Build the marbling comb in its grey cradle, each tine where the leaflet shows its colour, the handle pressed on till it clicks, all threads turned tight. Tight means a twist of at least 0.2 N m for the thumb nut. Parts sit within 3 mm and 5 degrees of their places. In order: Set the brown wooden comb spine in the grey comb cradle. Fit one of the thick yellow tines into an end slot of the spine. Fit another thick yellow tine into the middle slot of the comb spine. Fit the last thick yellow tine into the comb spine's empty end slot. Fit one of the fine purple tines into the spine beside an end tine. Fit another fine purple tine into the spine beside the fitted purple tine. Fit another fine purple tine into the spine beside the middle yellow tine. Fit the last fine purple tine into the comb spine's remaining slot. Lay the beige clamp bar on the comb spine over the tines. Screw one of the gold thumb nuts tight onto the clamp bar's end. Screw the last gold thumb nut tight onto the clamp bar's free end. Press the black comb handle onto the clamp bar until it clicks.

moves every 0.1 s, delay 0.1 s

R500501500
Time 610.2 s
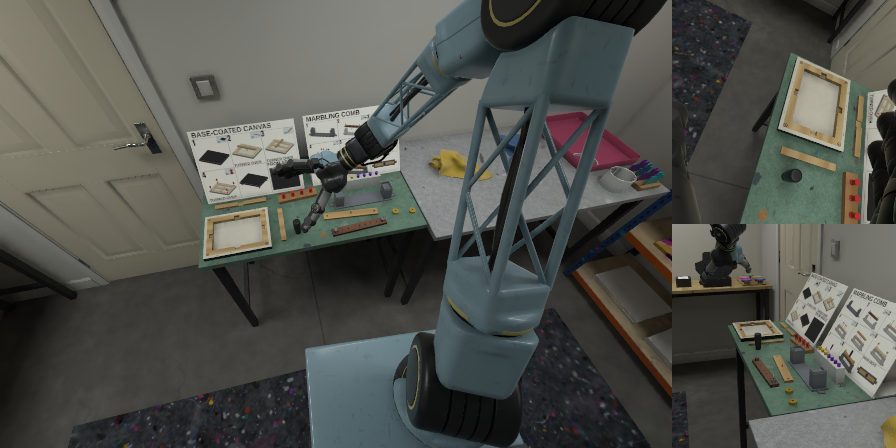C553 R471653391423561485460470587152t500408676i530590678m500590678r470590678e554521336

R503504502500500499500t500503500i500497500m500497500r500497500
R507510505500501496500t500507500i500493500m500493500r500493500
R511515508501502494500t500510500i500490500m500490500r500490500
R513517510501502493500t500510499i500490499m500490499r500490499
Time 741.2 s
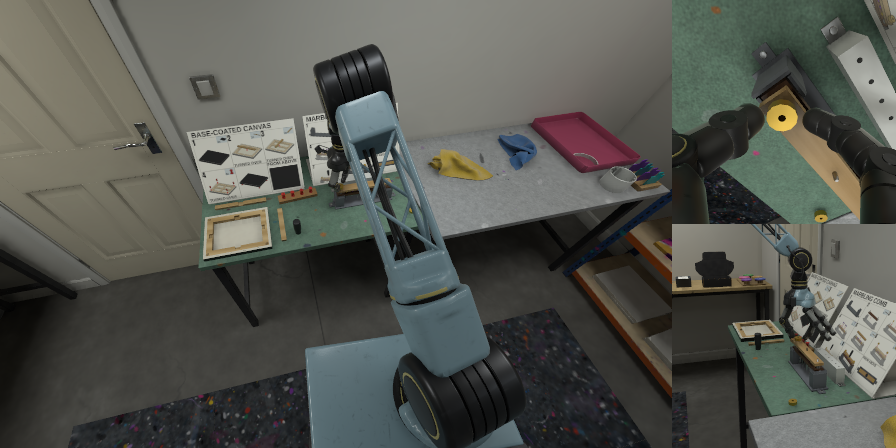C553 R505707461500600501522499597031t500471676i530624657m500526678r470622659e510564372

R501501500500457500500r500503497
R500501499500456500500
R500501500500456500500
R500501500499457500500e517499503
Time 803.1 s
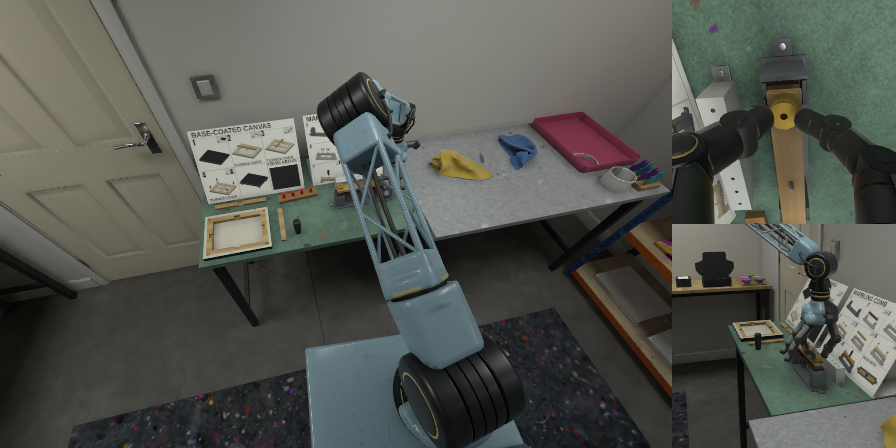C553 R554706471500600500509500400016t500479676i530606670m500519678r470610669e508582380

R500503500499498500500t500501499m500498499r500502499
R500503500499494500500t500499500m500499500r500501500
R500503499500479500500m500501500
R500503499500464500500
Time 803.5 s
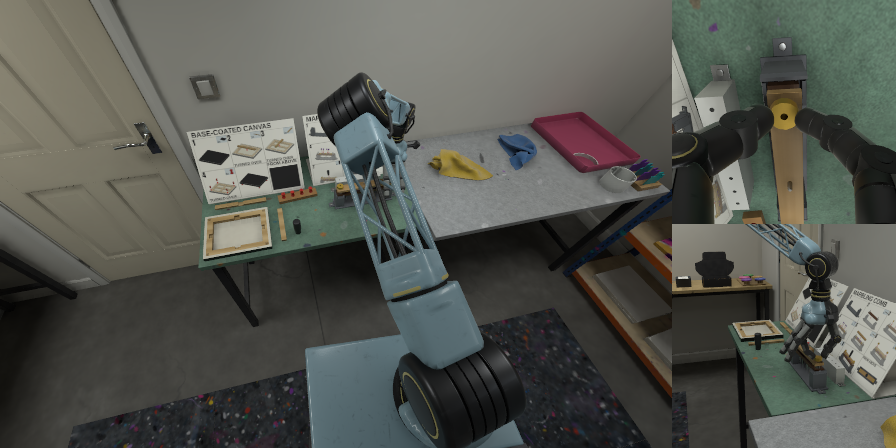C553 R554706471501600500522500402017t500479675i530606670m500520678r470611668e510581380

R500503500500456500500t500499500m500501500
R500502500500455500500t500498500m500501500
R500502499500456501500t500494500i500501499m500505500
R500502500500456501500t500493500i500510494m500506500r500508494
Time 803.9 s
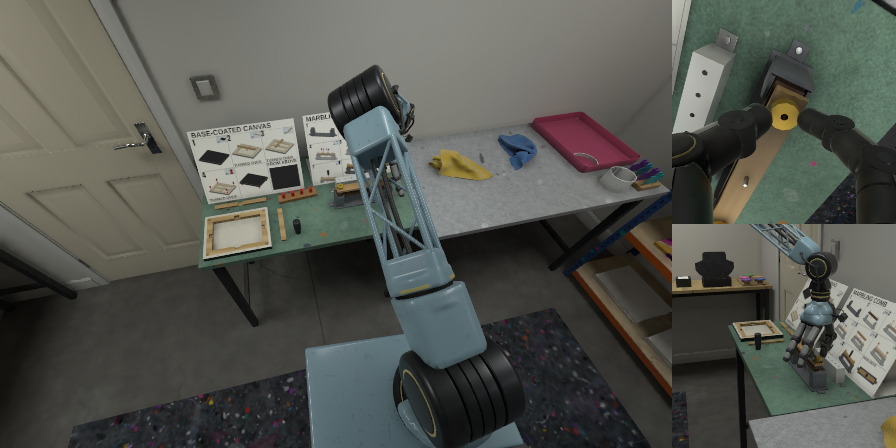C553 R554707471501600500571500430021t500477676i530606670m500521678r470610669e516577380

R500502500500456500500t500493500i500513491m500506500r500507495e513492500
R500501500500456500500t500497500i500513491m500502500
R499500500500457500500i500510492r500506495
R501500500500457500500t500501500m500499500r500506495
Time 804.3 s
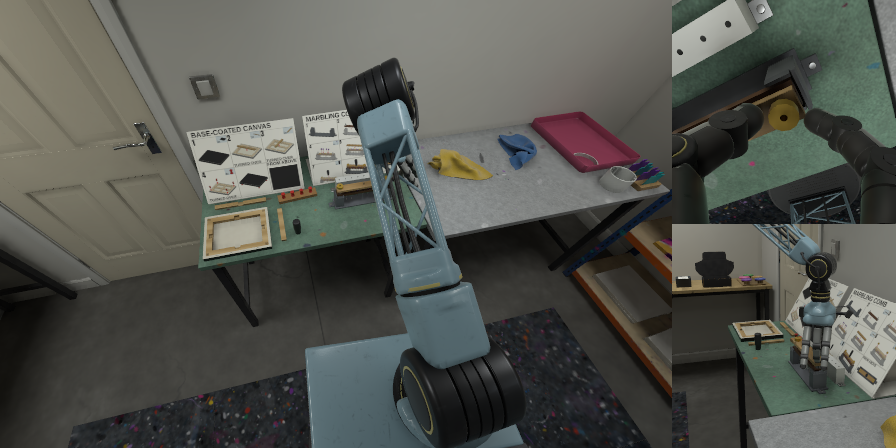C553 R554707471501600500600499495033t500471676i530620661m500527678r470617664e523574380

R500500500500457500500r500507494
R500501500499456500500i500502498r500505495
R500501500499456501500
R500501500500457501500r500502498
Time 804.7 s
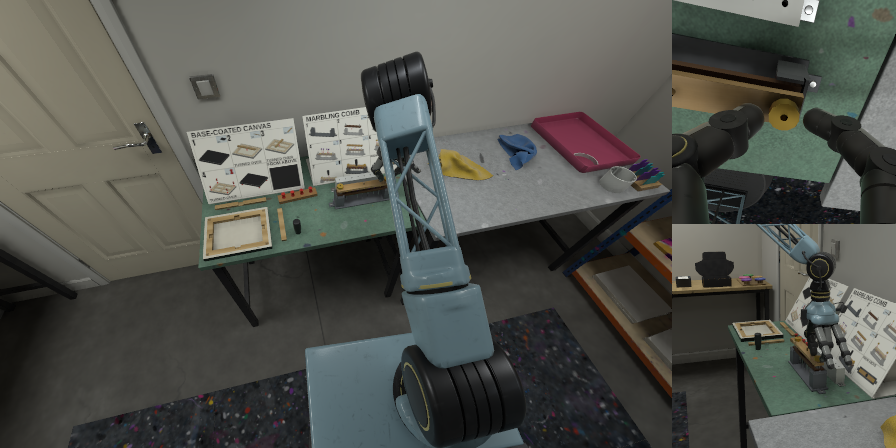C553 R554707471501600500586499550031t500471676i530624658m500526678r470622659e531571380

R500500500500457500500r500505496
R500500500500457500500r500505496
R500501500500456501500r500503497
R501501500500456501500
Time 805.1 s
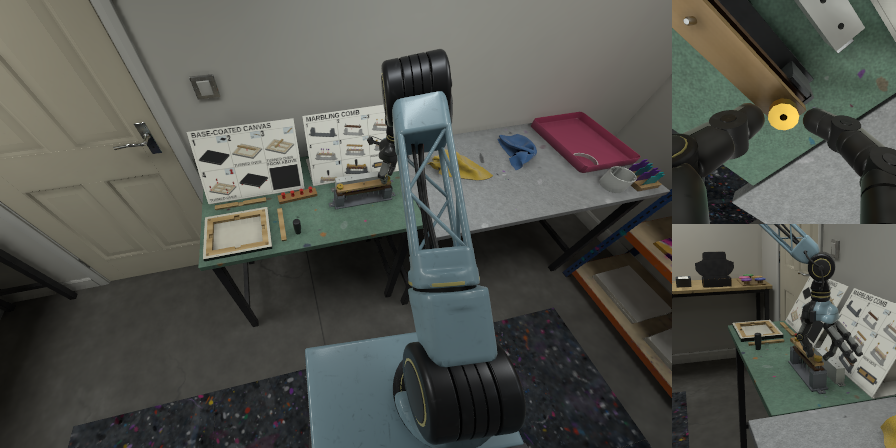C553 R554707471501600500538500592031t500471676i530624657m500526678r470625657e539569380

R500501500500457500500r500501499
R499501500500457500500r500503497
R500501500500457500500
R501500500500457500500
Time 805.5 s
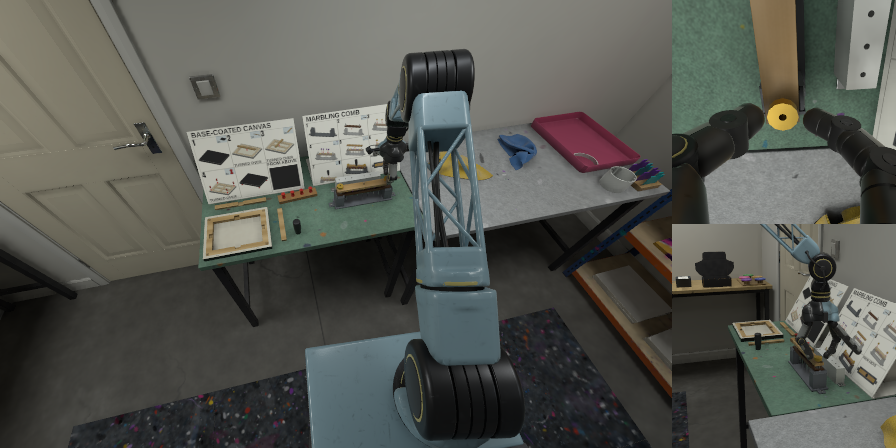C553 R554707471501600500474500597031t500471676i530624657m500526678r470623659e547568380

R500500500500457500500
R499501500499456500500
R500501500499456500500
R501501500500457501500
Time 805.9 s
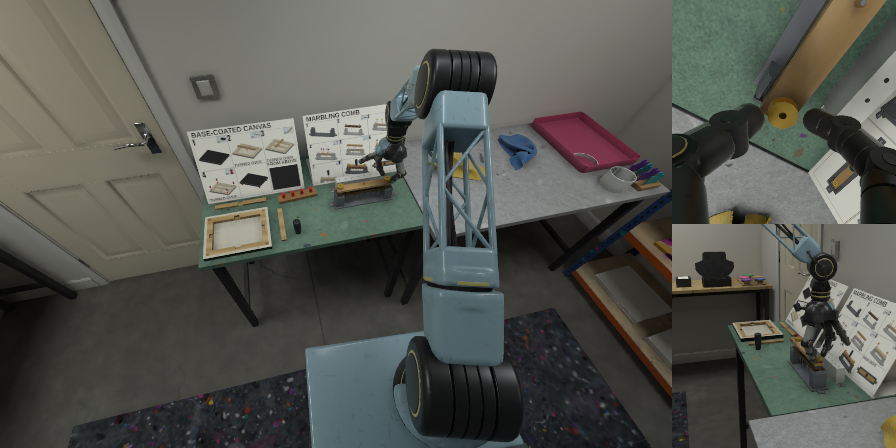C553 R553707471501600500416501554031t500472676i530624657m500526678r470622659e555568379

R500501500500457501500
R500501499500457500500e515500499
R500501500500457500500
R499501500500457500500
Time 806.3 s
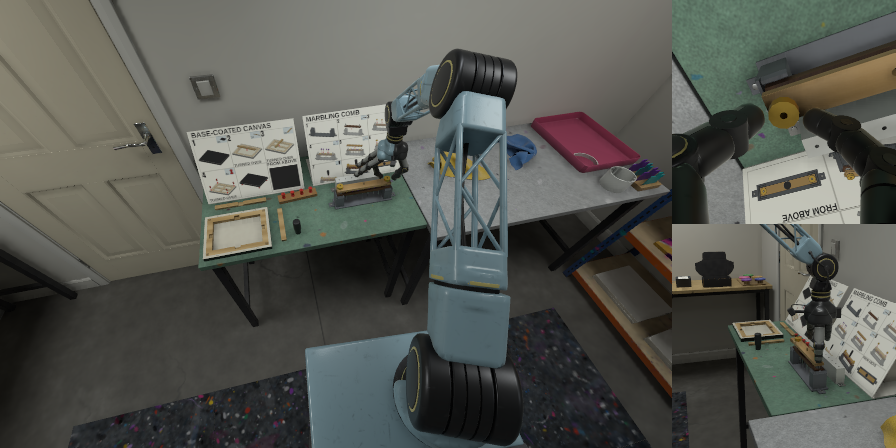C553 R553707471501600500400501501031t500472676i530624657m500526678r470622659e562569379

R501501500500457500500
R500501500500456501500
R500501499500456501500
R501501500500457500500t500501500m500499500r500502498
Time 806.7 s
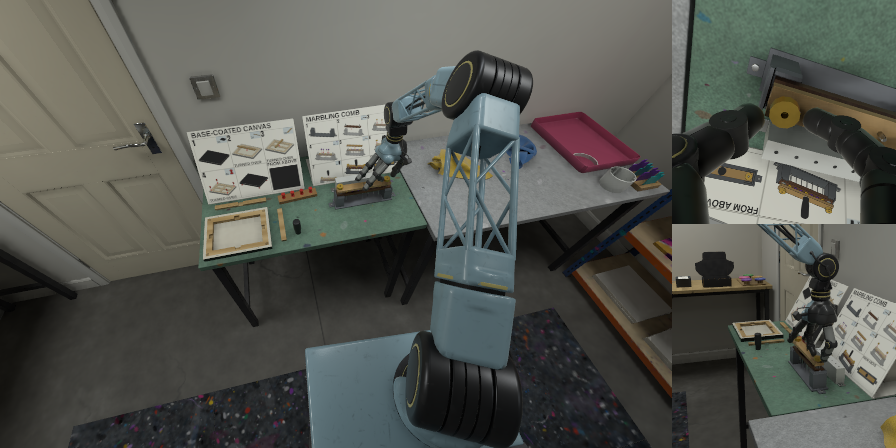C553 R554707471500600500425500434031t500472676i530624657m500526678r470622659e571572379

R500501500500457500500t500504500m500496500
R499501500500457500500
R501502499500457500500t500504500m500496500
R500501500500459500500t500504500m500496500
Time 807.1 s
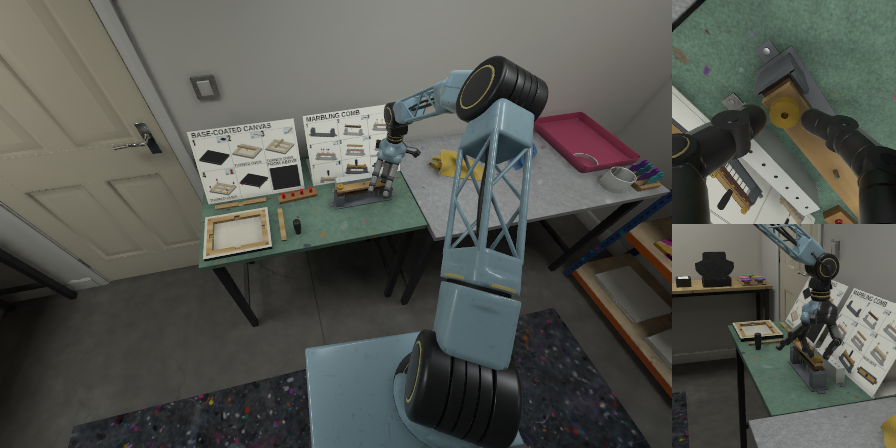C553 R553707471501600500472500404025t500475676i530624657m500523678r470621660e578575378

R500501500500474500500t500504500m500496500
Rt500504500m500501500
Rt500499500m500498499
Rt500502499i500496504m500494498r500501499
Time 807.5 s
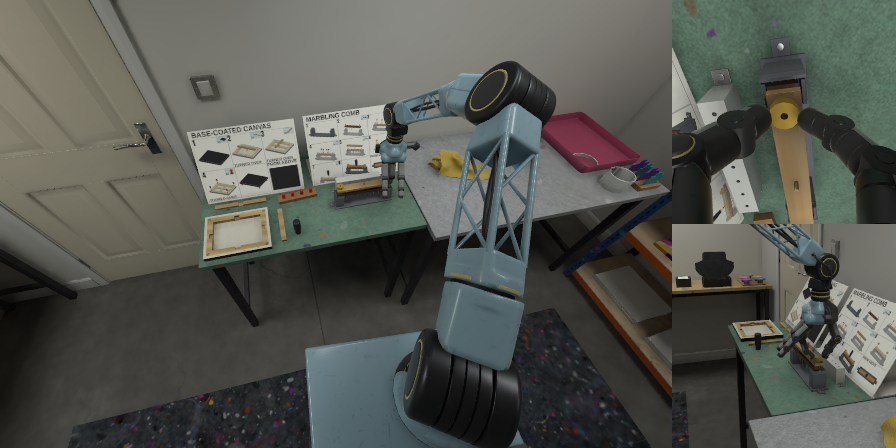C553 R554707471501600500503500400021t500478676i530624657m500522678r470621660e580576378

R500501500500503500500i500493506r500498502
R500501500500518500500i500493506r500496503
R500501500500535500500i500494505r500496503
R500501500500543500500i500493505
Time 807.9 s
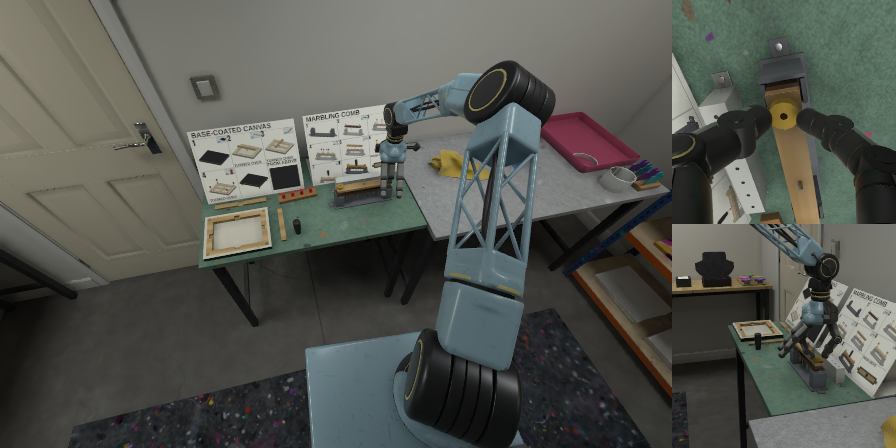C553 R554707471500600500477500403018t500478675i530618663m500520677r470617664e577574378

R499501500500544500500t500502500r500495504
R500502501500544500500r500494504
R500502501500544500500i500495503m500496499
R500502500500544500500t500502499i500495503r500498501
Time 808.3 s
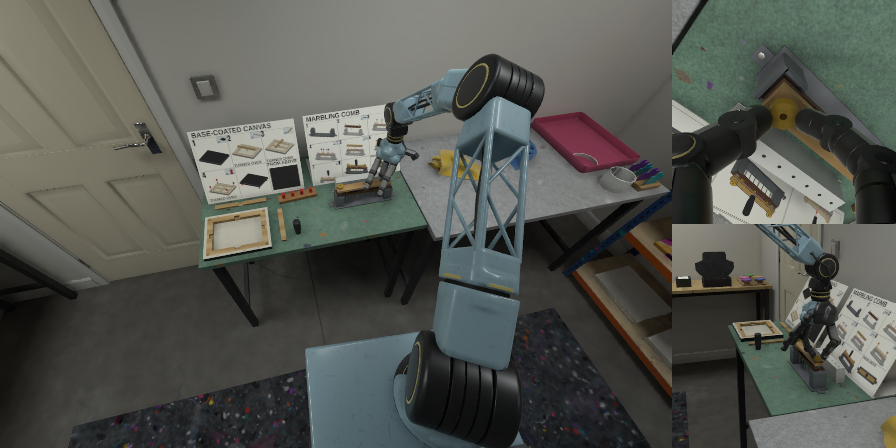C553 R554707471500600500428500431017t500479675i530612667m500519677r470612667e570571379

R500502500500544500500i500495503r500497502
R499502500500544500500i500496502r500496502
R500502501500543499500
R500502500500543499500
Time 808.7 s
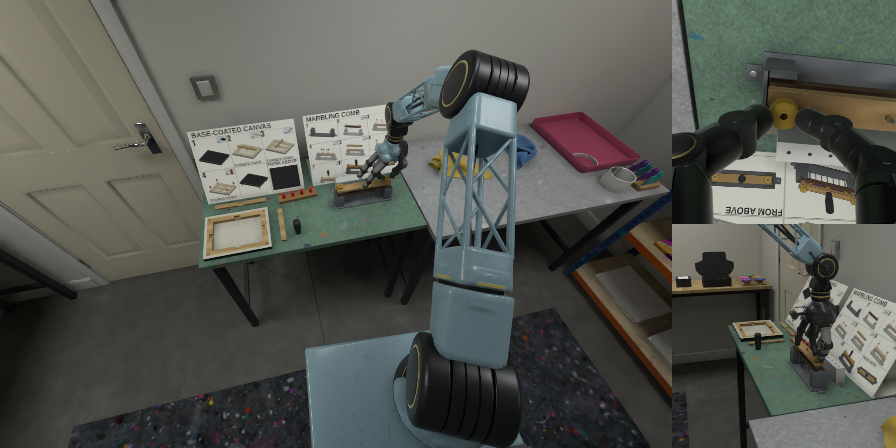C553 R553707471500600500401500489017t500479675i530606670m500519677r470608670e562569379

R500502500500544500500r500498501
R500502500500544500500
R500502501500544500500
R500502501500544500500
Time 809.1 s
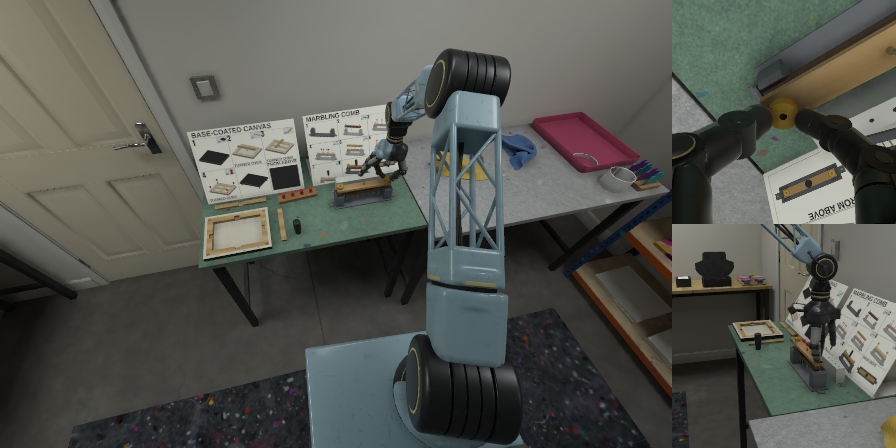C553 R553707471500600500414500552017t500479675i530605671m500519677r470605671e554568380

R500502501500544500500
R500502500500543500500
R500502500500543499500
R501502500500544499500
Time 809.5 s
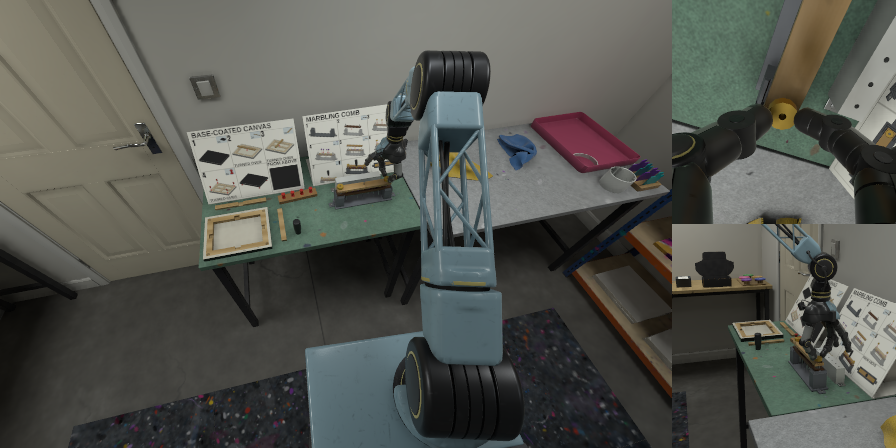C553 R554707471500600500463500593017t500478675i530605671m500518677r470605671e546568380

R500502500500544500500
R500502500500544500500
R500502500500544500500
R500502500500543500500
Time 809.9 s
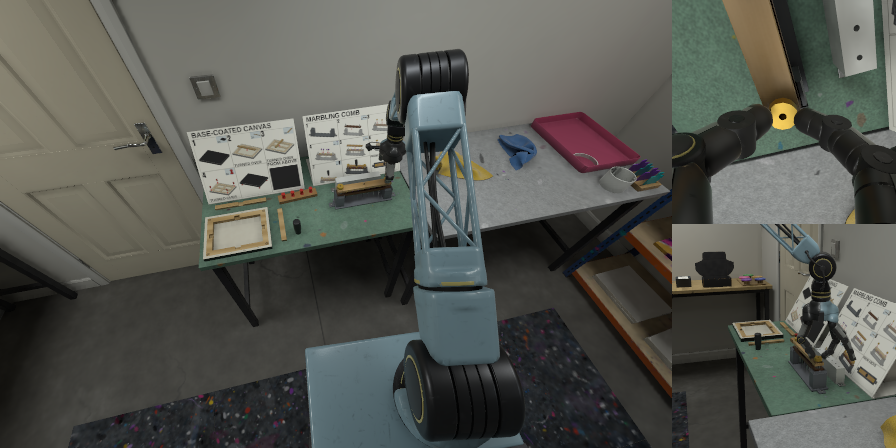C553 R554707471500600500528500596017t500478675i530605671m500518677r470605671e538569380

R500502499500543500500
R500502499500544499500e477504499
R500502500500544499500
R499502500500544500500
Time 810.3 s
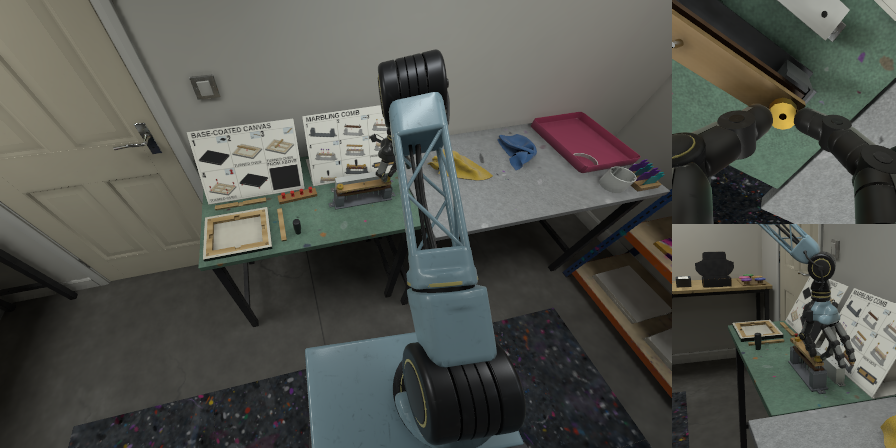C553 R554707471500600500585500553017t500479675i530605671m500519677r470605671e530571380

R500502500500544500500
R500502499500544500500
R499503500500543499500
R500503500500543499500
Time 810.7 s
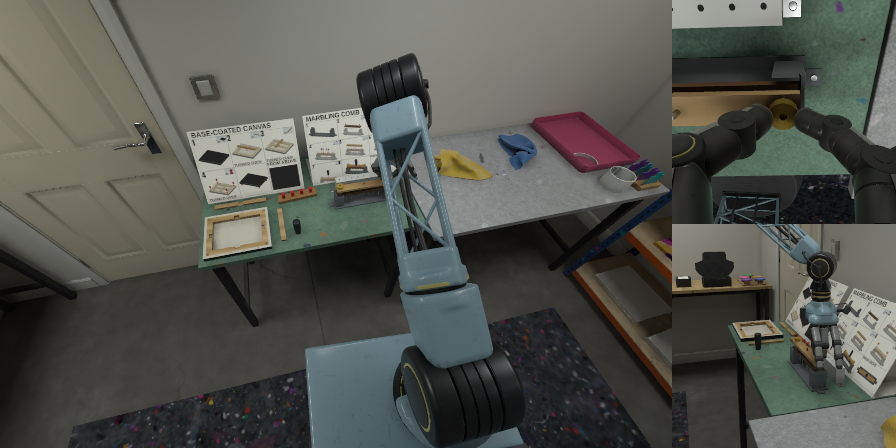C553 R554707471500600500600500498016t500479675i530605671m500519677r470605671e523574380

R500502500500544500500
R499502499500544500500t500502500
R500503499500544500500e481509500
R499503500500543500500
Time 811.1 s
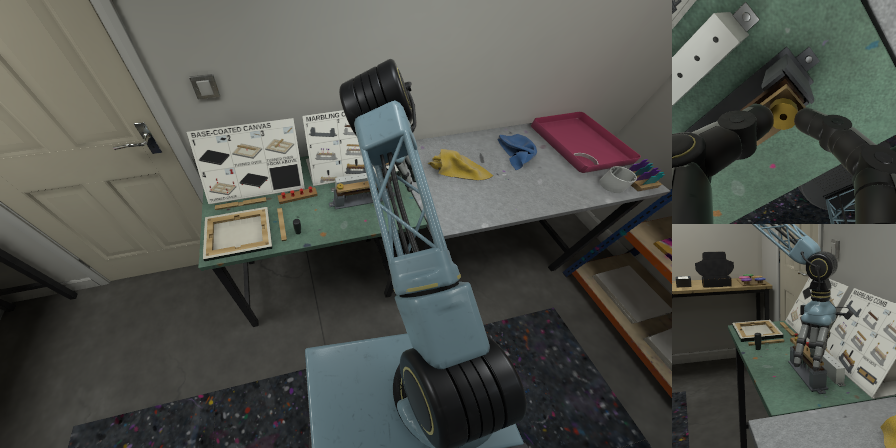C553 R554707471500600500578500438016t500479675i530605671m500519677r470605671e515577380

R499503500500544500500
R500503500500544499500
R499503499500541499500
R499503500500525500500
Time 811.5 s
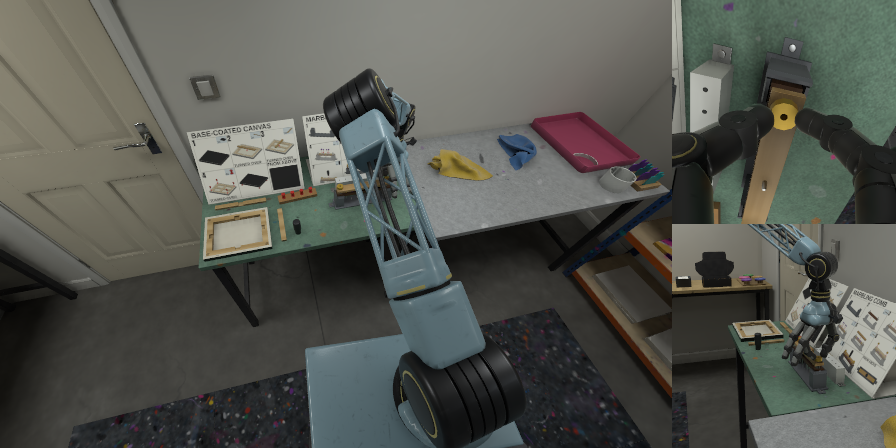C553 R554707471501600500525500403016t500480675i530605671m500519677r470605671e509582380

hold
R500503500499501500500
hold
R499503500500499500500
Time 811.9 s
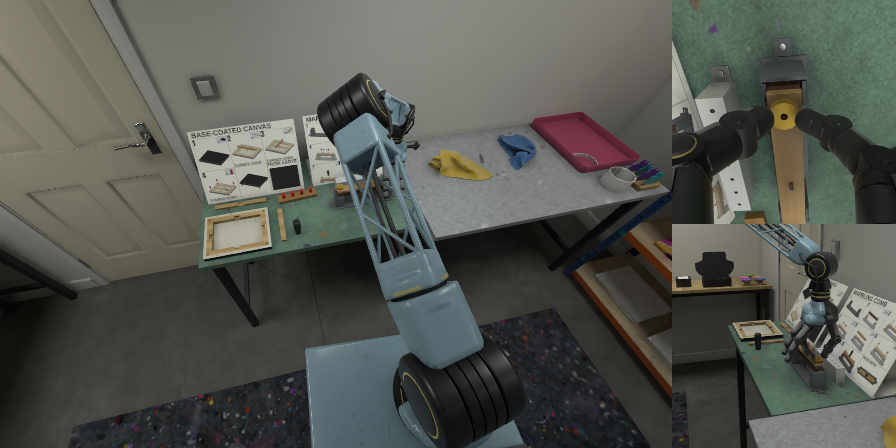C553 R554707471501600500509500400016t500480675i530605671m500519677r470605671e509583380

hold
hold
R499503500500498500500m500497500
R500503500500494500500t500501500m500499500
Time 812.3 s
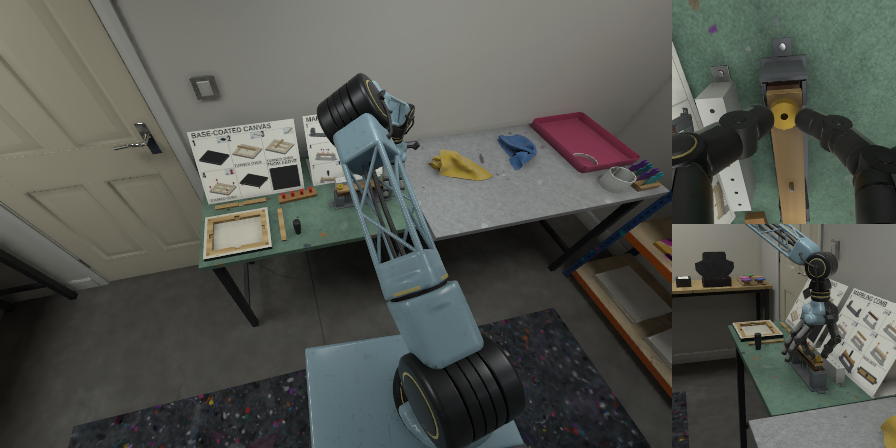C553 R554707471501600500509500400016t500480675i530605671m500519677r470605671e508582380

R500503500500479500500t500499500m500500499
R500503500500464500500m500501500
R500503500500457500500t500498500m500501500
R500502500499456501500t500498500m500501500e515491500
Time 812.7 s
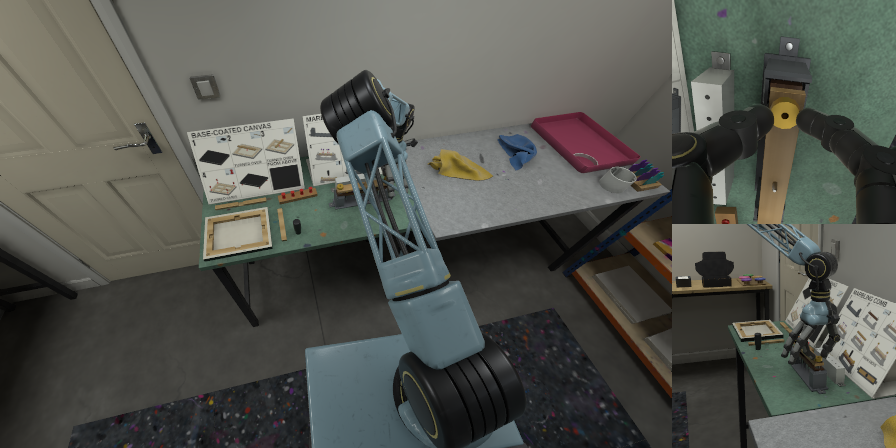C553 R554707471501600500544500410019t500479675i530605671m500521677r470605671e513579380

R500502500499456501500t500496500m500503500
R501502500500456500500t500495500m500504500
R500501500500456500500
R500500500500457501500m500501500
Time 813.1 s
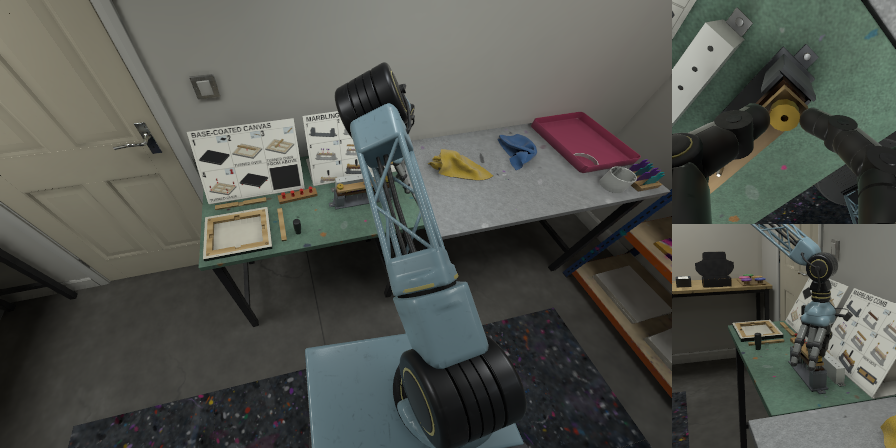C553 R554708471501600500589499455026t500475675i530605671m500525678r470605671e519576380

R500500500500457501500i500509495r500509495
R501500500500457500500i500513492m500501500r500513491
R500500500500457500500t500499500i500514490r500514490
R499501500500457501500i500511492r500511491
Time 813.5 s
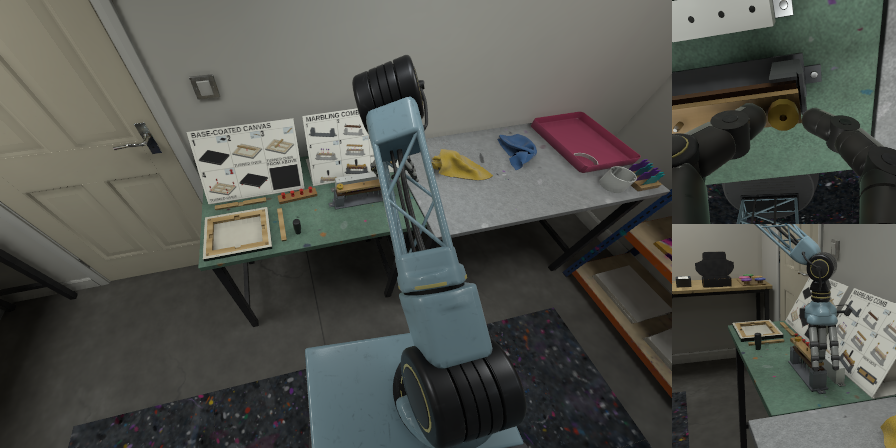C553 R554707471501600500598499518029t500473675i530615665m500526678r470614665e526572380

R500501500500457501500i500507494
R500500500500457500500i500505496r500505496e514494499
R500500500500457500500
R500501500500457500500
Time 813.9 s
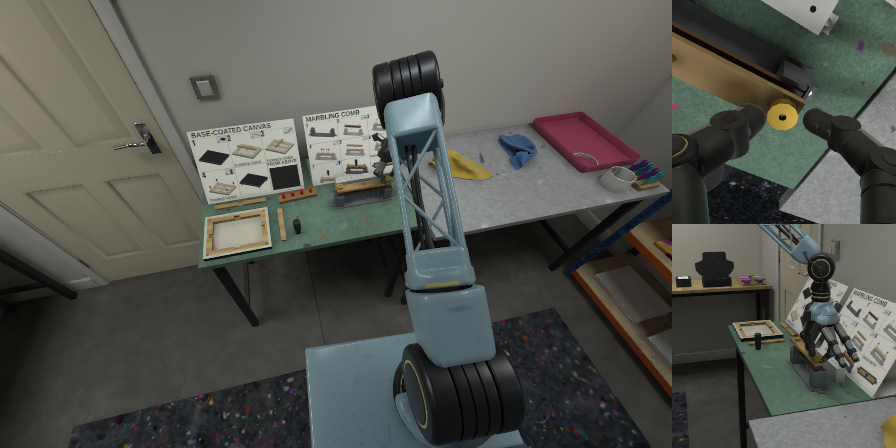C553 R553707471501600500568499574030t500472675i530624657m500526678r470624657e533570380

R501501500500457500500
R500501499500458500500
R499501500500458501500
R500501500499457501500m500499500
